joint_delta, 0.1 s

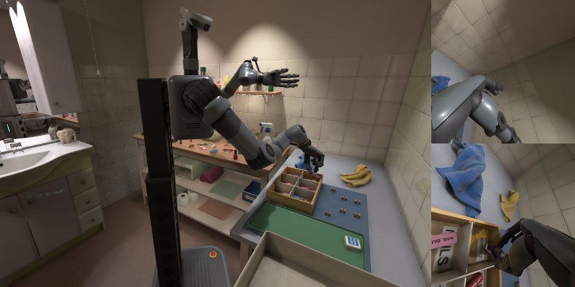R joints 40 12 -49 73 1 -80 39, 645 -62 104, -3 -39 -92, 99 12 -8, 10, tips 16 27 123, 25 62 124, 6 45 63, -14 42 56. L joints 39 62 -10 137 -147 64 -21, 532 66 567, 59 -79 14, -79 -54 30, 96, tips 17 13 122, 29 -106 123, 6 -107 125, -18 -107 121. Torso joints 764. Base. Camera 32 -875 552, 13 94 -32, 99 -14 -1

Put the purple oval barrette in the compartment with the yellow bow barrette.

R499498498493498507503490t503514496i499487495m500500500r500500501 B500500500
